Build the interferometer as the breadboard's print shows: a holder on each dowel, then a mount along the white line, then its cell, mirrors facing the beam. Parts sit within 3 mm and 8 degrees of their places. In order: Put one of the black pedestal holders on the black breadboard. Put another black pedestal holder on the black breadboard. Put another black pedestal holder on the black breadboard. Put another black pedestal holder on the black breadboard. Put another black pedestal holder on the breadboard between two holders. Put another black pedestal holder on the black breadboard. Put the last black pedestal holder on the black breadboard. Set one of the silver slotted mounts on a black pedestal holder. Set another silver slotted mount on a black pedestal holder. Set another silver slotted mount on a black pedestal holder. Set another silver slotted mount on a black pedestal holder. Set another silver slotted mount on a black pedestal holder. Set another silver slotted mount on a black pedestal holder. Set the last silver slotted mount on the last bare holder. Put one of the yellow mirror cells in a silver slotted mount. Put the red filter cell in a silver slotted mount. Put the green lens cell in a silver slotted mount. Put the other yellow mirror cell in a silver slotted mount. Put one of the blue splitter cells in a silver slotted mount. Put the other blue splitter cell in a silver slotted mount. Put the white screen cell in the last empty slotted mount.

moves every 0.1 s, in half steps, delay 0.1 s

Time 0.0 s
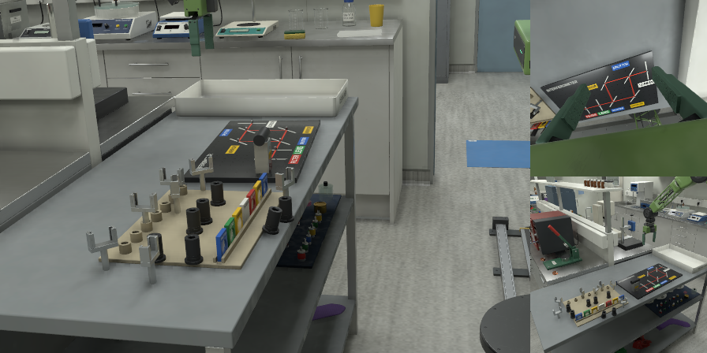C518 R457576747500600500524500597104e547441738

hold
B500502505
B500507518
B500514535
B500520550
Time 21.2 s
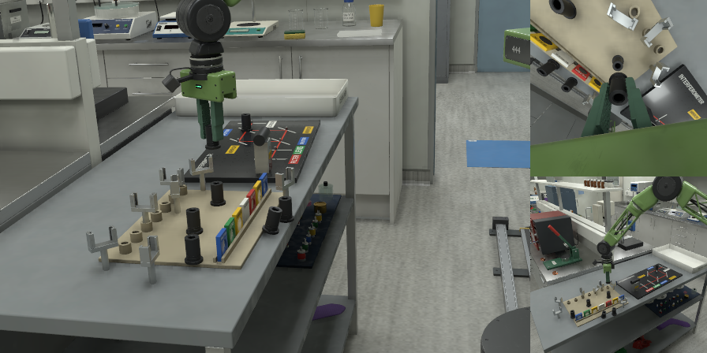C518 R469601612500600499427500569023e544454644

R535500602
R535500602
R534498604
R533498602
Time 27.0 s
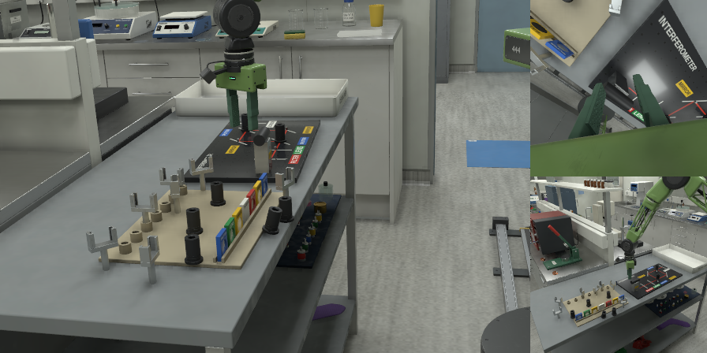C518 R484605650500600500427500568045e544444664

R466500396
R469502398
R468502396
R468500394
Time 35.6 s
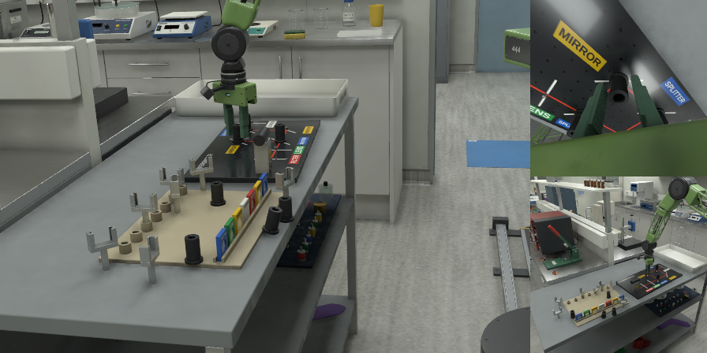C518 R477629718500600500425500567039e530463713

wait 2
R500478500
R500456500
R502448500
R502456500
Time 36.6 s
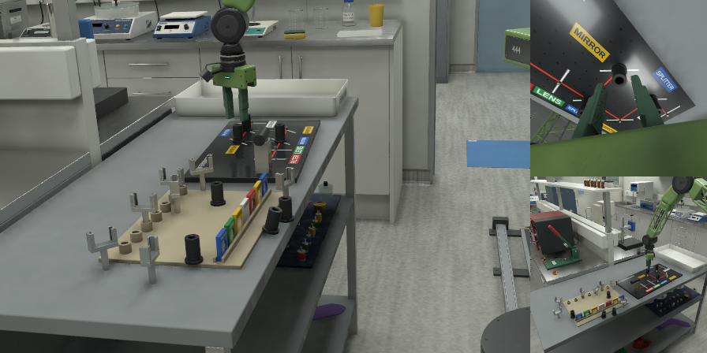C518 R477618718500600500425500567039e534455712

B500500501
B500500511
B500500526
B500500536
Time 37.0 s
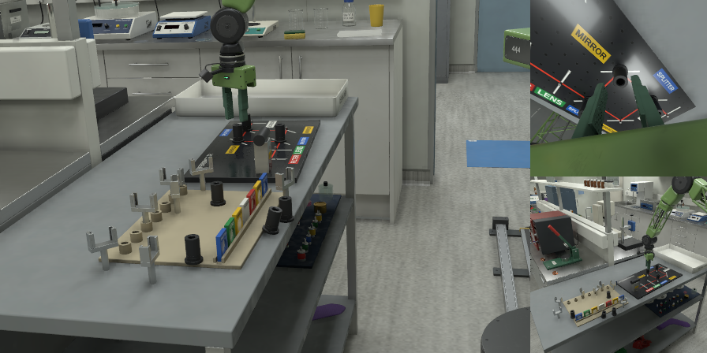C518 R477618716500600500425500566039e534455710

B500500534
B500500520
hold
hold
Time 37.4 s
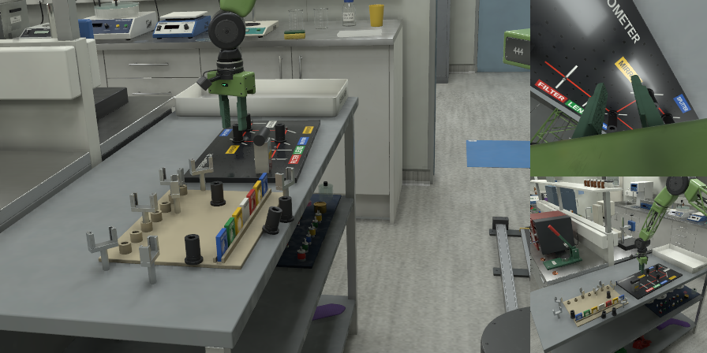C518 R476618695500600501419500559039e534455695

hold
hold
R498486488500502500506
R498472472
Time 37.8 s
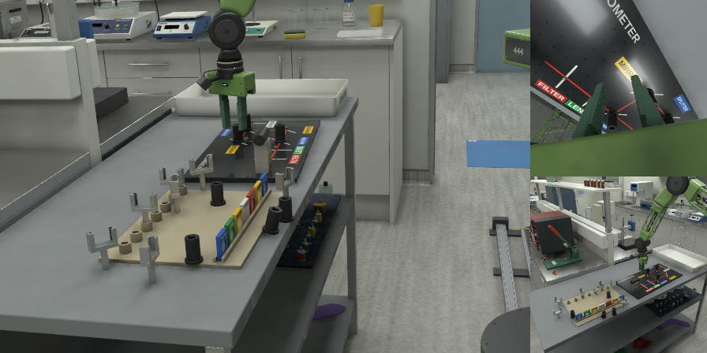C518 R476618696500600500419500559039e534455696

R496470446500504500500
R495480426500506500500
R492490406500508500500
R493492396500508500500
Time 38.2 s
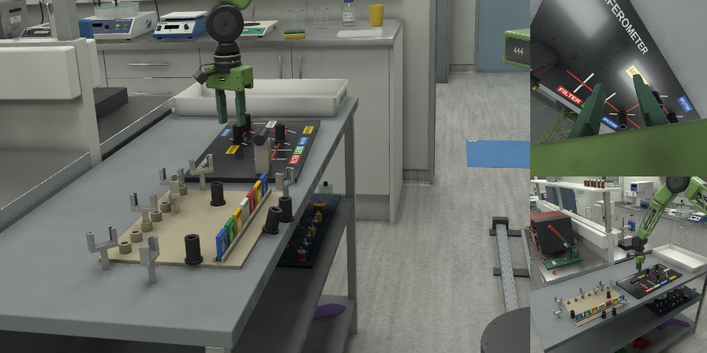C518 R475613685500600500421500561045e536451688

R492496390500508500500
R492500390500508500500
R492500390500508500500
R490500390498508500500
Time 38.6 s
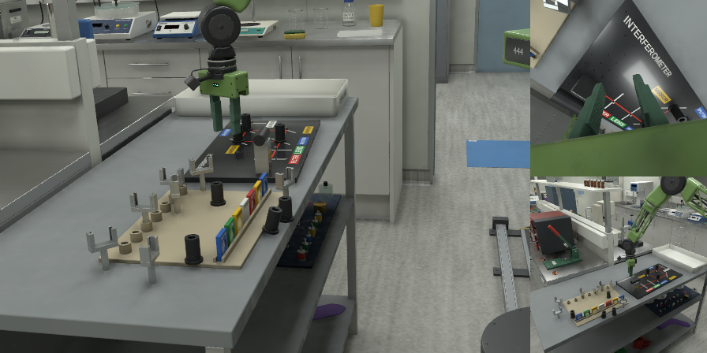C518 R473612662500600501425500566045e537452672

R492500390498508500500
R492500390500508500500
R492500390500508500500
R492500392500508500500
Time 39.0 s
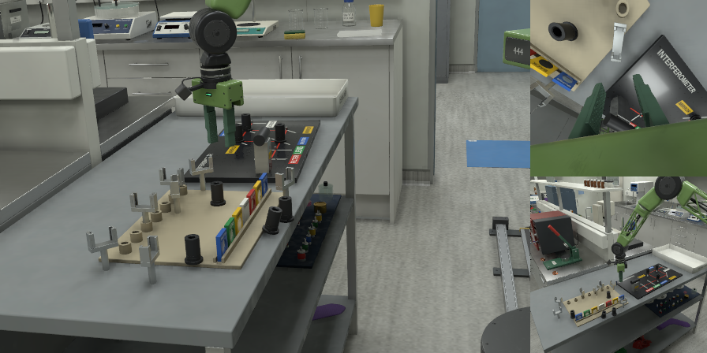C518 R471611638500600501429500571045e538456656

R492500392498508500500
R492500390498506500500
R490500390500506502500
R492502390500508500500
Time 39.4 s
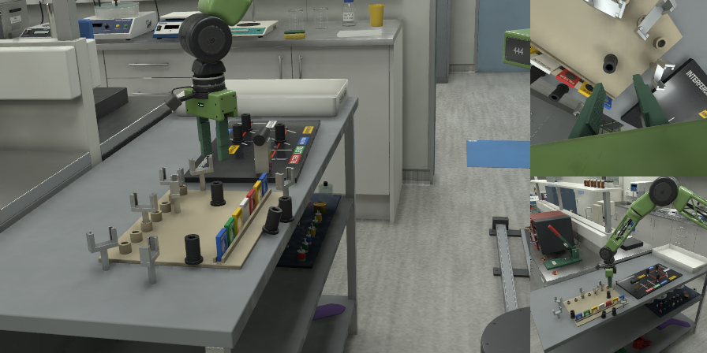C518 R469611614500600500433500575045e540461641

R492500390498508500500
R490500390498508500500
R492502390500508500500
R492502390500508502500
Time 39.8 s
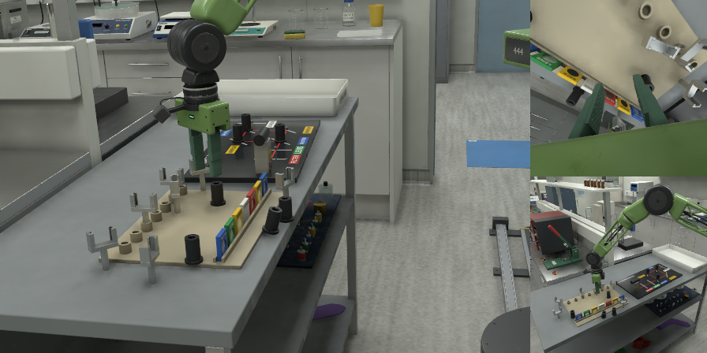C518 R467611590501600500438500579045e542469626

R492500392498508502500
R490500392498508500500
R490506394500508500500
R491512396500508500500
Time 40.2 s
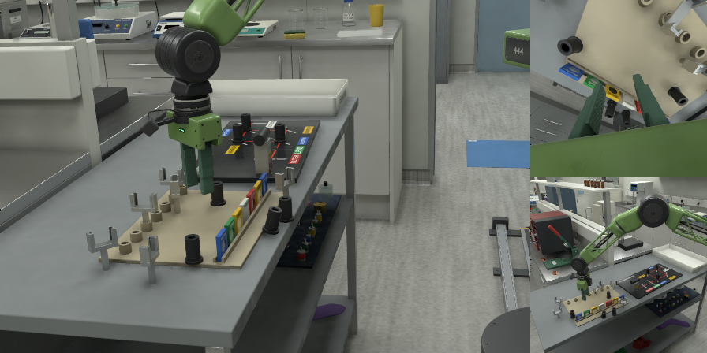C518 R465611566500600500443500582045e544480613

R495516412498506500500
R494522432498504500500
R495526454498504502500
R498528474
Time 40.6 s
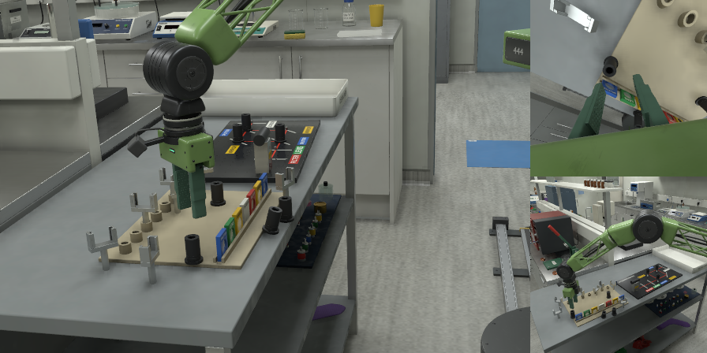C518 R463615546501600500447500585045e546494602

R499516492500502500500
hold
hold
hold
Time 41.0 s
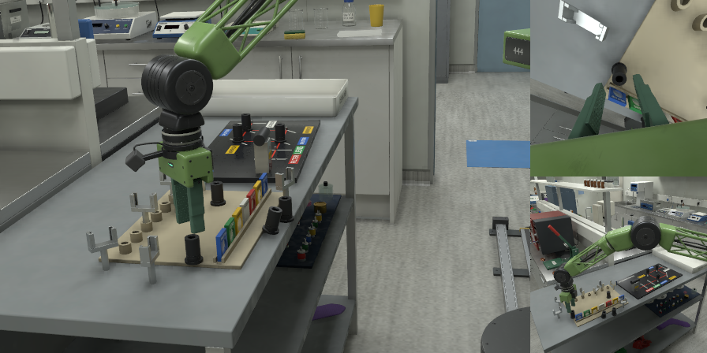C518 R462619543500600500449500586045e545499600

hold
hold
R498500500
hold
hold
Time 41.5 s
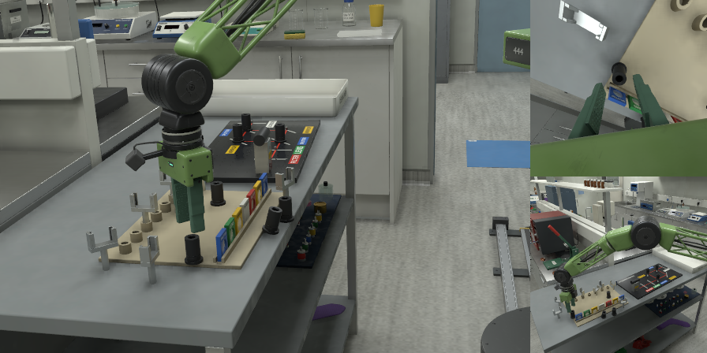C518 R462618543500600500448500586045e545499600

hold
R502518502
R502536502
R500546500
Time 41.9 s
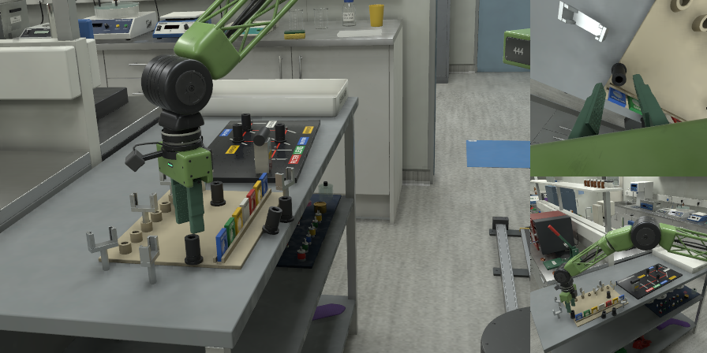C518 R462620543500600500448500586045e545500600

R500544500
R500538500
R500528500
R500514500
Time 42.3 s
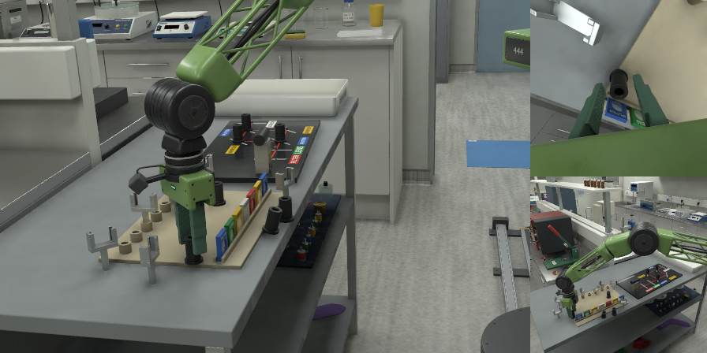C518 R462629543500600500448500586045e544506599

hold
hold
R500500500500500500471
hold
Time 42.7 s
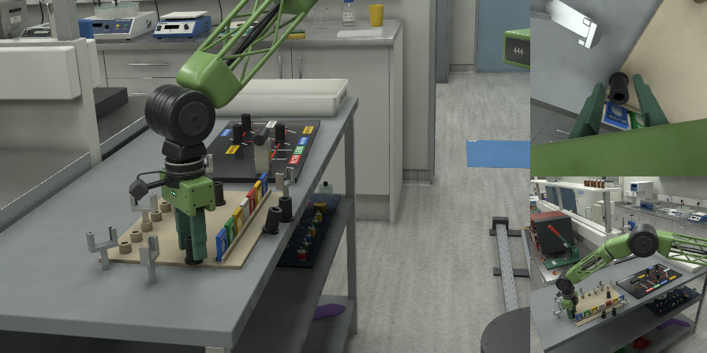C518 R462631543500600500448500586045e544508599

hold
hold
hold
hold
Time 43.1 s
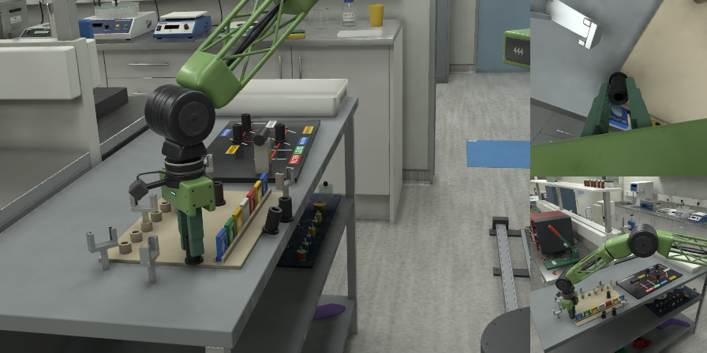C518 R462631543500600500448500586024e544508599

hold
hold
R500480500
R500458502
R503436504
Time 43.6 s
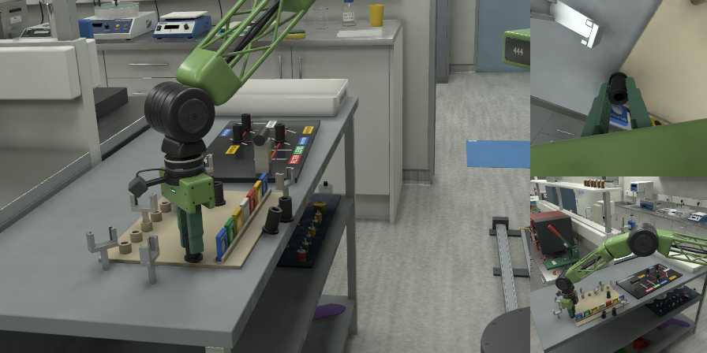C518 R462628543500600500448500586024e544506599

R503424508
R505410518500498500500
R506404529
R512420553500498500500
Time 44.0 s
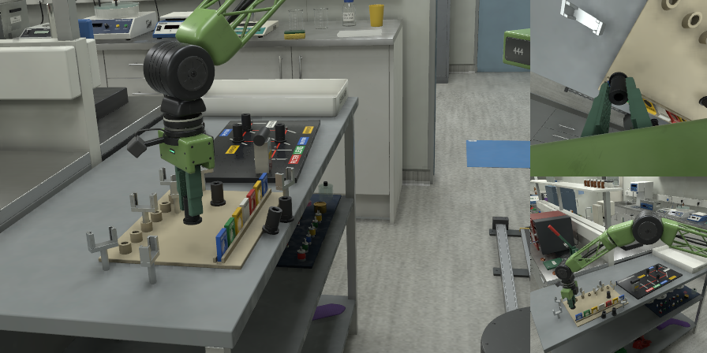C518 R463611546500600500448500585024e546493602

R519446576
R524474593500496498500
R525490601
R526500605502496500500
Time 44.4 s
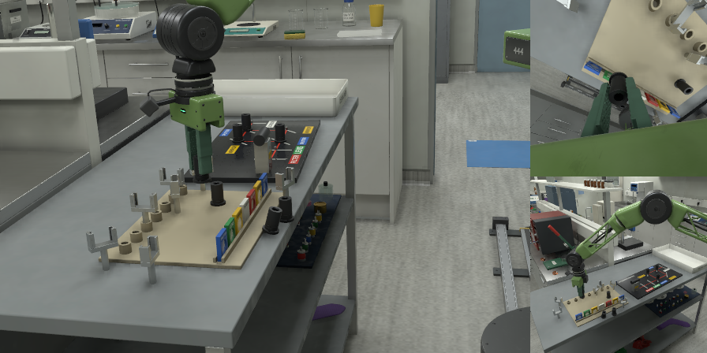C518 R467601561500600499446500584024e549473611

R526500603502496500500
R526498603
R526500603500498500500
R526500603500496500500
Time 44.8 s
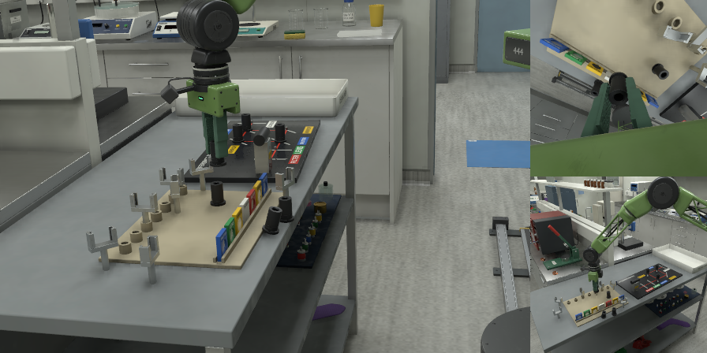C518 R474601586500600500444500583024e549460624

R526498603502496498500
R526500603502496498500
R526500603
R526498603500496500500
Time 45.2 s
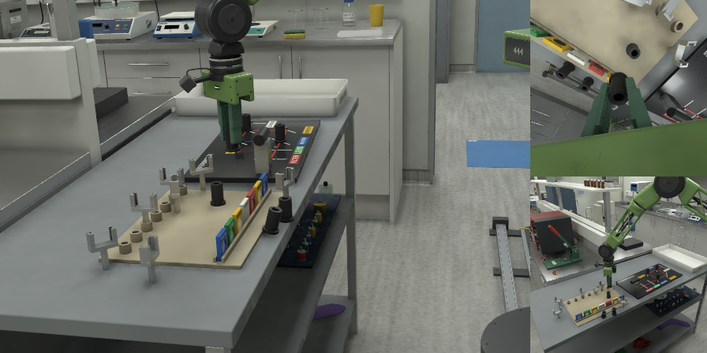C518 R479601606500600500442500581024e549451637

R526498603
R526500605502496500500
R526500603502496500500
R526500603
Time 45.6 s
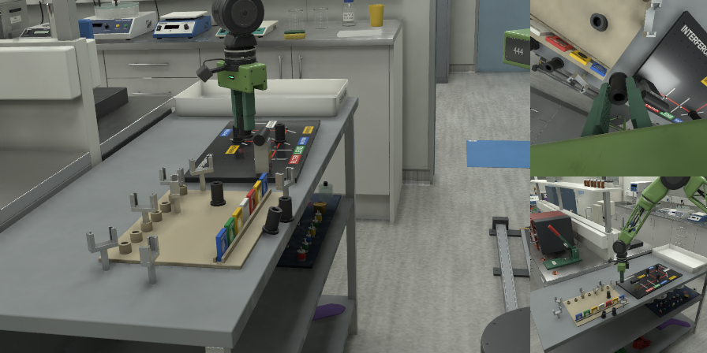C518 R485601632499600500439500579024e548443650

R526500603500498498500
R526498603500496498500
R526500603502496500500
R526506603502496500500
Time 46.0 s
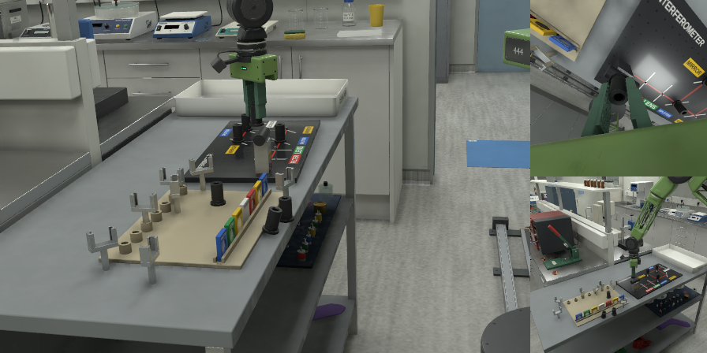C518 R491601655500600500437500578024e548438665

R525518597
R520544578500498500500
R512568555
R507578531
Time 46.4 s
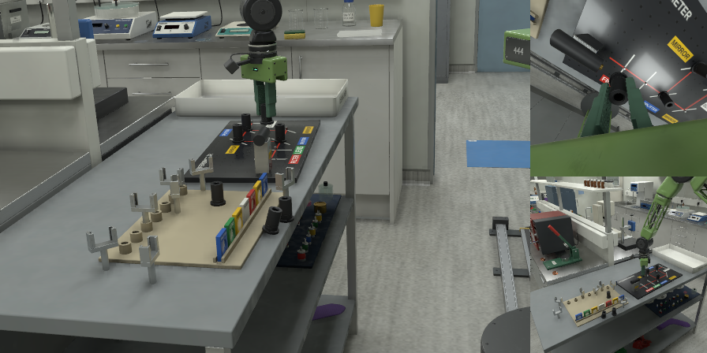C518 R496608674500600500436500577024e546438678

R502568516500498500500
R503552506
R500538502
R500520500
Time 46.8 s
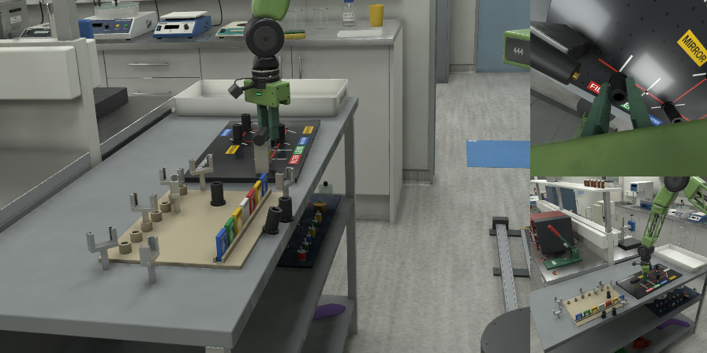C518 R497622677500600500435500576024e538449681

hold
hold
hold
R500510500
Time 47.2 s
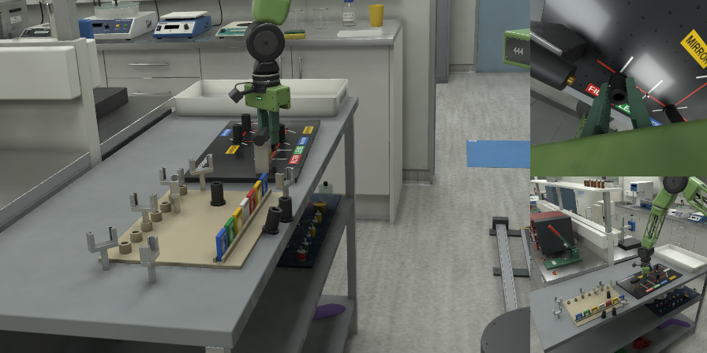C518 R497623677500600500435500576024e537451681

R500520500
R500522500
R500516500
R500512500
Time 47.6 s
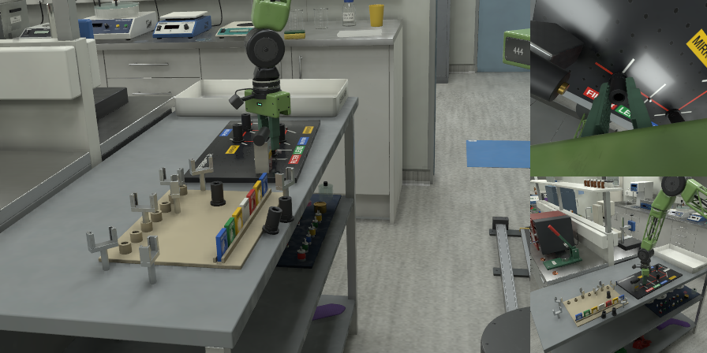C518 R497627677500600500435500576024e535454681

R500512500
R500510500
hold
hold
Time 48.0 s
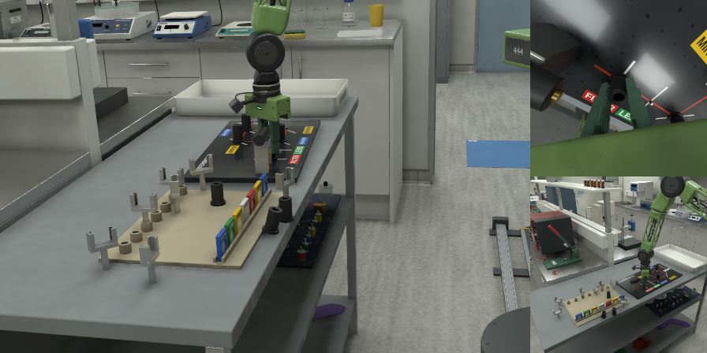C518 R497629677500600500435500576024e534456681

R500500500500500500515
hold
hold
hold
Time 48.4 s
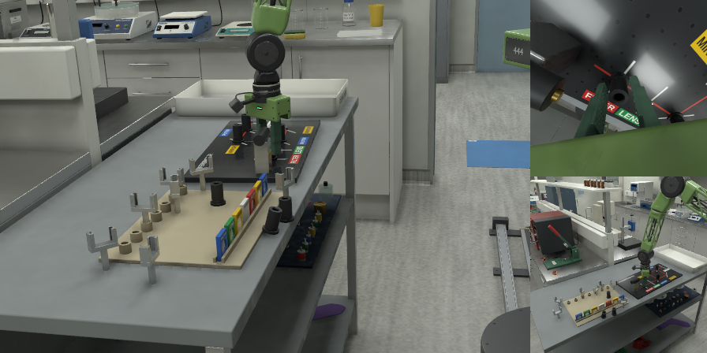C518 R497629677500600500435500576035e534456680

hold
hold
R500480500
R500458500
R500436498
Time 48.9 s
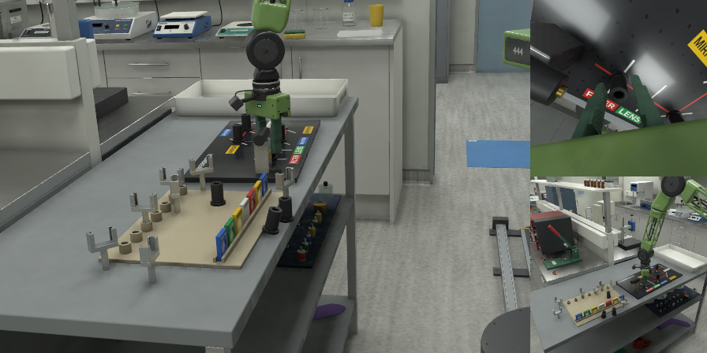C518 R497626677500600500435500576039e535455681

R501426492500504500506
R501422469502510502500
R502428443503516504500
R502458417501522506500
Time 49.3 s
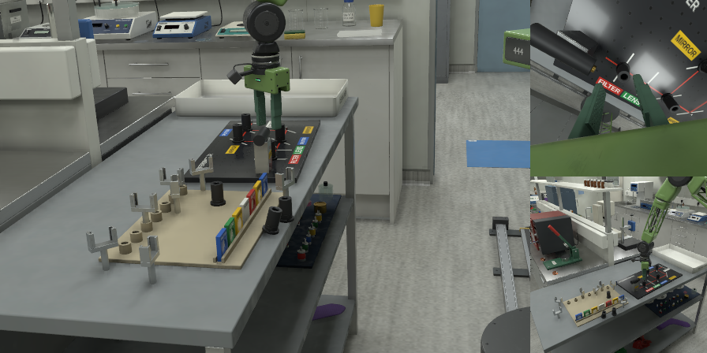C518 R497610672499600501439499579045e543442679

R503486400501526508500
R504500392501526508500
R504500390499526508500
R502502394499528508500
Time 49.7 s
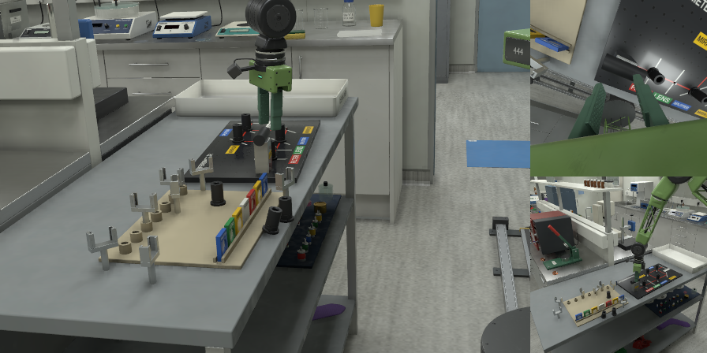C518 R498606650493600502456495589045e549438663

R502502393499528508500
R502500391498528510500
R504498392498528510500
R504500394497528509500
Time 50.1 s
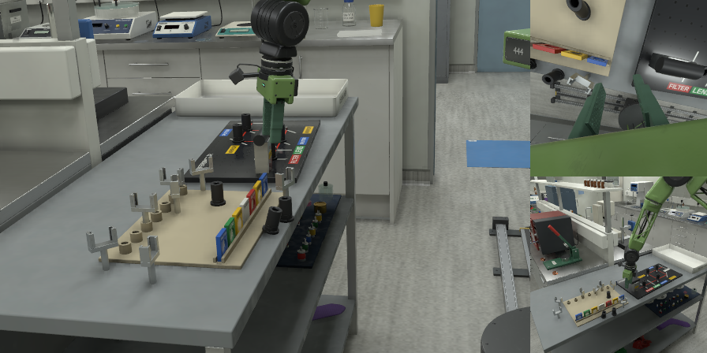C518 R498607627487599504476493597045e553440645

R502500393497528509500
R502500393497528509500
R504498392496528511500
R504500394496526511500
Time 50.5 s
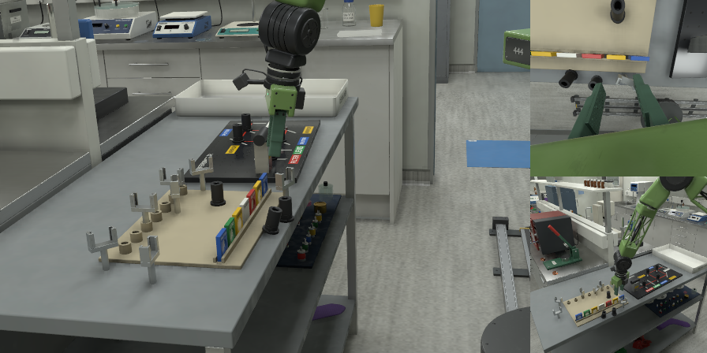C518 R498606603482598505497494600045e558443629

R502502394495526509500
R501512399495526509500
R503522409495522509500
R503542437497516507500
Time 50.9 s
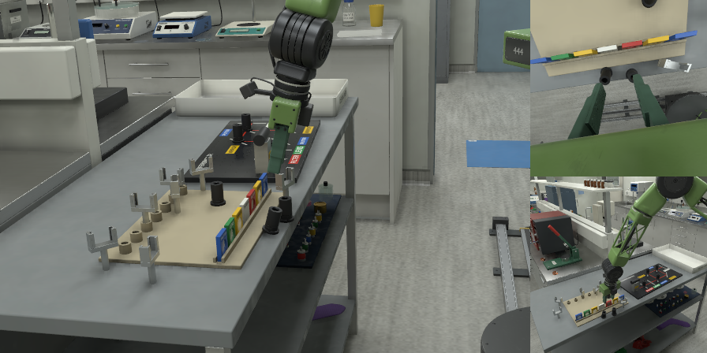C518 R499608580476597507517498598045e564448613

R501554465497510505500
R498552488
R499536496498502502500
R502520500
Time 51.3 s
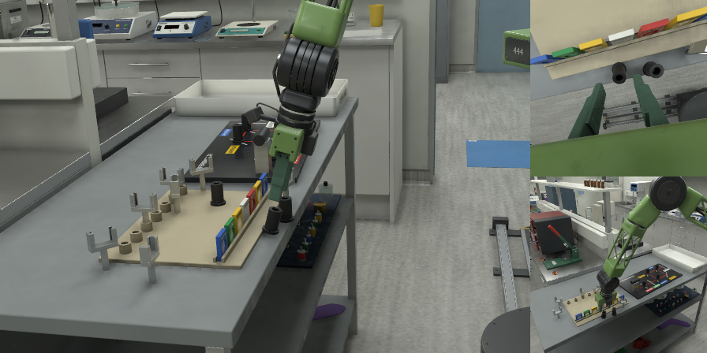C518 R499618574474596507524500597045e563457605

R500506500500500500500
hold
hold
R494518501
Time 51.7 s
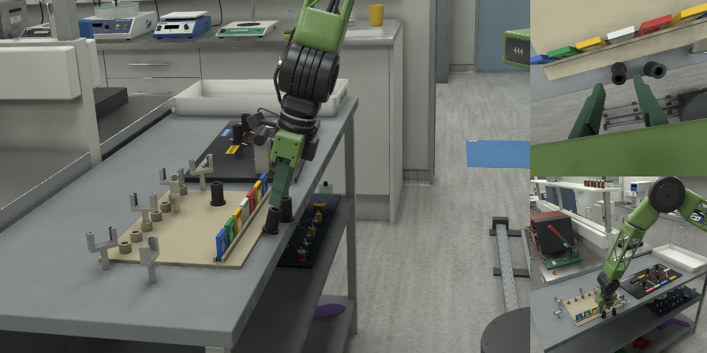C518 R499620574473596507524500597045e562459604

R488534504
R486546504
R489546506
R490536503
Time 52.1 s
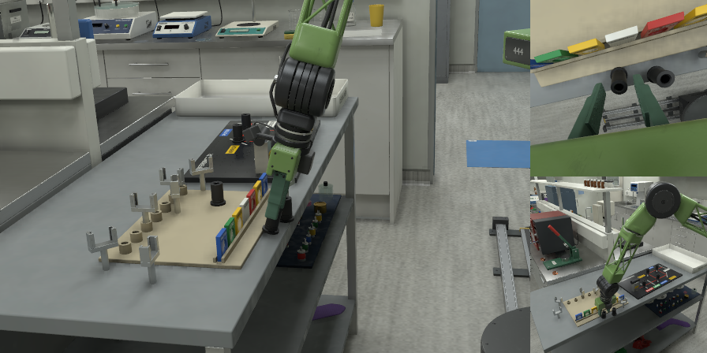C518 R497627574474596507524500597045e559464603

R492526503
R496512501
hold
hold
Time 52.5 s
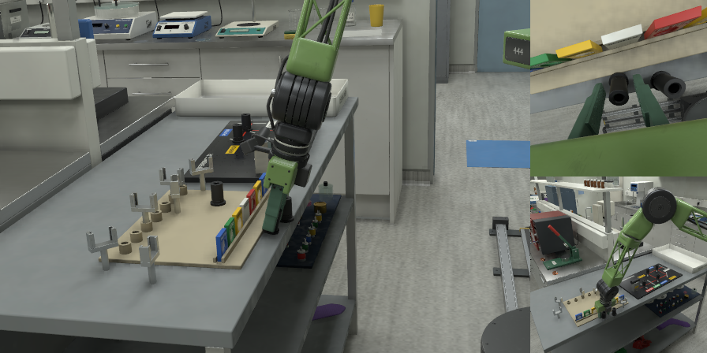C518 R495632575473596507524500597045e557469603

R500500500500500500471
hold
hold
hold
hold
